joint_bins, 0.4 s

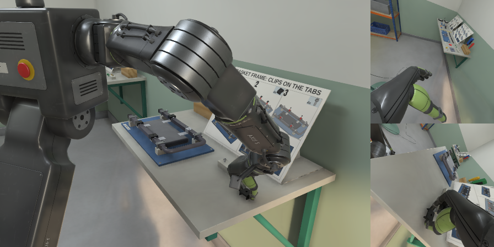R joints 86 130 -130 101 144 -41 -136, 125 -530 15, 28 -19 -94, 56 83 0, 14, tips 15 25 124, 15 67 126, 7 43 74, -10 40 66, -21 39 59. L joints -36 62 83 125 80 -91 89, 330 480 369, 57 -50 -64, -45 -85 26, 96, tips 15 12 123, 21 -106 124, 4 -106 125, -13 -107 122, -28 -104 102. Torso joints 464. Base. Camera -515 -598 467, 87 33 -37, 36 -93 0

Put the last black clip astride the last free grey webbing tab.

128 128 128 128 128 128 128 0 129 138 125 129 119 124 129 128 126 128 128 126 128 128 126 128 128 128 128 128 128 128 255 128 128 128 128 128 128 128 128 128 128 128 128 128 128 128 128 128 128 128
